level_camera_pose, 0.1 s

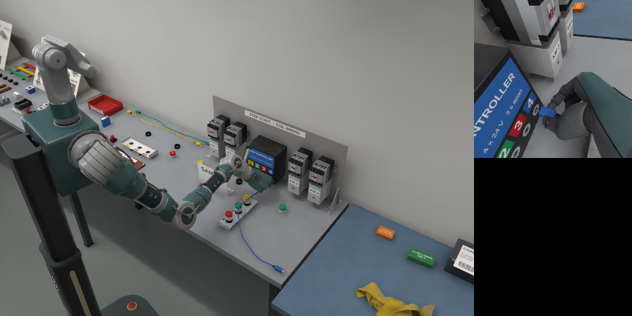R 104 1182 1391, 25 73 64, 83 18 -53, 1, tips 16 37 124, 17 61 125, 7 45 63, -10 43 55, -22 42 51. Base. Camera 1255, -1 61 80, 100 2 0
R526796598525573564583518447001t500500500i500500500m500500500r500500500l500500500 B500500500

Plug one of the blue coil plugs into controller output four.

R526795599525573564583518448000t503529487i504470485m500500499l501499501
